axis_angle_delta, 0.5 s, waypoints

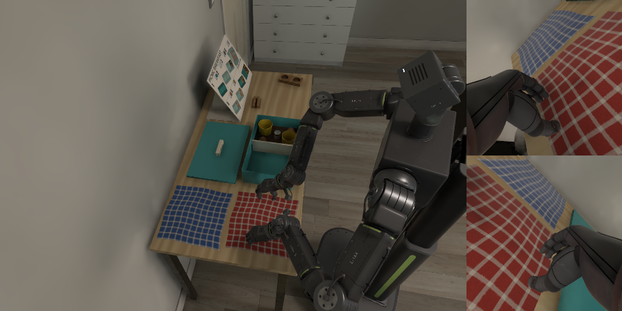R 477 117 45, 2 0 -100, 97 24 2, 41, tips 12 13 105, 18 66 106, 4 66 105, -11 66 102, -23 68 92. L 431 300 45, 2 0 -100, -97 -24 -2, 40, tips 12 -13 104, 17 -66 106, 4 -66 105, -10 -66 102, -23 -68 92. Base. Camera 198 788 1229, 34 -54 -77, -89 -45 -7

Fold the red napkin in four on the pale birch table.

right position: 0.4 -0.2 -3.6; rotation: -0.13 0.19 0.97 0.3; gripper: 4.0; thumb: 0.0 0.0 0.0; index: 0.0 0.1 0.0; middle: 0.0 0.1 0.0; ring: 0.0 0.1 0.0; little: 0.0 0.0 0.0
left position: 0.4 -0.1 -3.5; rotation: 0.59 0.30 0.75 0.5; gripper: 4.0; thumb: 0.0 0.0 0.0; index: 0.0 0.0 0.0; middle: 0.0 0.0 0.0; ring: 0.0 0.0 0.0; little: 0.0 0.0 0.0
base: 0.0 0.0 0.0
